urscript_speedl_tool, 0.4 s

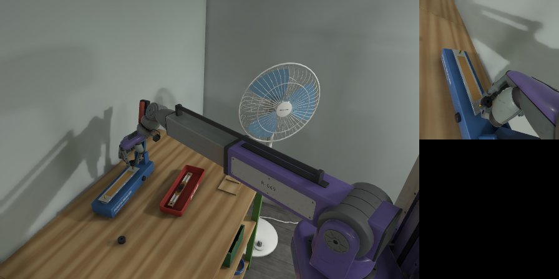R -275 762 963, 0 100 0, -97 0 -25, 18, tips 15 31 122, 24 63 123, 6 63 122, -8 28 64, -17 31 56. Base. Camera 860, 2 56 83, 100 -4 0

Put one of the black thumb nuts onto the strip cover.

speedl(in_tool([0.001, 0.000, 0.012, 0.00, 0.00, 0.00]), a=5)
rq_move(249)
set_thumb([0.000, 0.000, 0.000])
set_index([0.000, 0.000, 0.000])
set_middle([0.000, 0.000, 0.000])
set_ring([0.000, 0.000, 0.000])
set_little([0.000, 0.000, 0.000])
set_base([0.000, 0.000, 0.000])
